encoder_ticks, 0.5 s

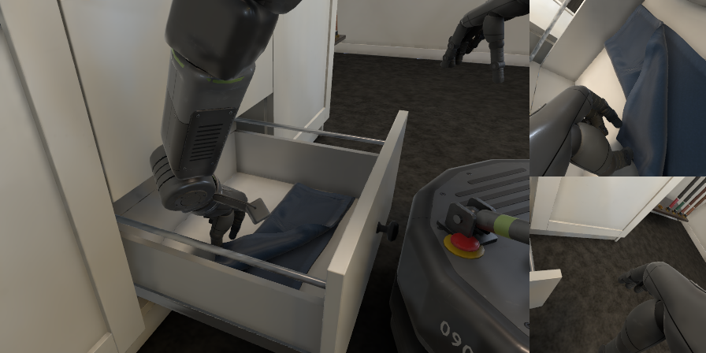R joints 8 13 -50 129 -36 -80 47, 344 -45 390, 0 0 -100, 100 0 0, 96, tips 15 -12 123, 21 106 124, 4 106 125, -13 107 122, -28 104 102. L joints 12 44 -24 55 -37 30 43, 325 443 143, 12 10 -99, -71 71 -2, 17, tips 15 -24 124, 16 -69 125, 6 -44 74, -10 -40 66, -21 -39 60. Torso joints 10. Camera -183 545 568, 82 -28 -50, -34 -94 -2
2144,2201,1483,3515,1642,1143,2587,96,15,-12,123,21,106,124,4,106,125,-13,107,122,-28,104,102,2187,2549,1777,2674,1624,2386,2542,17,15,-24,124,16,-69,125,6,-44,74,-10,-40,66,-21,-39,60,10

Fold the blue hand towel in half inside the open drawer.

2144,2201,1483,3514,1642,1143,2587,96,15,-12,123,21,106,124,4,106,125,-13,107,122,-28,104,102,2263,2496,1767,2538,1613,2442,2498,17,15,-25,124,15,-69,125,6,-44,74,-10,-40,66,-21,-39,60,10
